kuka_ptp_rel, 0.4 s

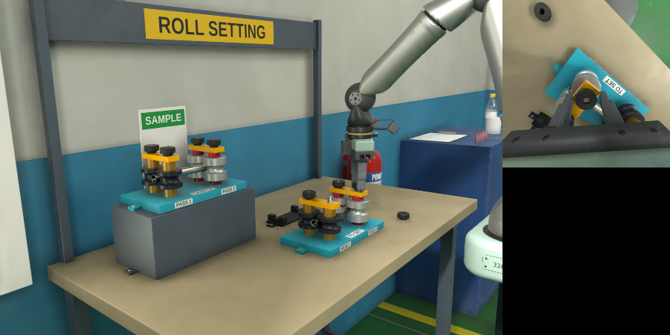R joints 86 10 5 125 -2 44 146, 97 -379 984, 0 -1 -100, 71 70 -1, 42. Torso joints 519. Base. Camera 1135 193 1272, -72 -66 -20, -67 74 -3

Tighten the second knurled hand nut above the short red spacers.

PTP_REL {A1 2.95, A2 0.44, A3 3.19, A4 -0.55, A5 -0.66, A6 0.70, A7 -37.09}
